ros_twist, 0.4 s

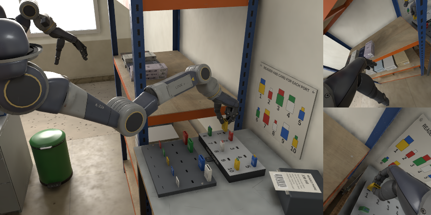R 743 -127 71, 5 -1 -100, 96 -28 5, 6, tips 15 36 124, 23 58 125, 6 57 125, -10 43 56, -22 42 51. L 326 355 259, 0 0 -100, -100 0 0, 96, tips 15 12 123, 21 -106 124, 4 -106 125, -13 -107 122, -28 -104 102. Base. Camera 66 -790 583, 46 77 -44, 85 -52 -2

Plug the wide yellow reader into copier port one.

right_twist: {linear: {x: 0.000, y: -0.001, z: -0.022}, angular: {x: 0.01, y: 0.02, z: 0.04}}
right_gripper: {position: 0.000}
right_thumb: {thumb_x: 0.000, thumb_y: 0.000, thumb_z: 0.000}
right_index: {index_x: 0.000, index_y: 0.000, index_z: 0.000}
right_middle: {middle_x: 0.000, middle_y: 0.000, middle_z: 0.000}
right_ring: {ring_x: 0.000, ring_y: 0.000, ring_z: 0.000}
right_little: {little_x: 0.000, little_y: 0.000, little_z: 0.000}
left_twist: {linear: {x: 0.000, y: 0.000, z: 0.000}, angular: {x: 0.00, y: 0.00, z: 0.00}}
left_gripper: {position: 0.096}
left_thumb: {thumb_x: 0.000, thumb_y: 0.000, thumb_z: 0.000}
left_index: {index_x: 0.000, index_y: 0.000, index_z: 0.000}
left_middle: {middle_x: 0.000, middle_y: 0.000, middle_z: 0.000}
left_ring: {ring_x: 0.000, ring_y: 0.000, ring_z: 0.000}
left_little: {little_x: 0.000, little_y: 0.000, little_z: 0.000}
cmd_vel: {linear: {x: 0.000, y: 0.000}, angular: {z: 0.000}}
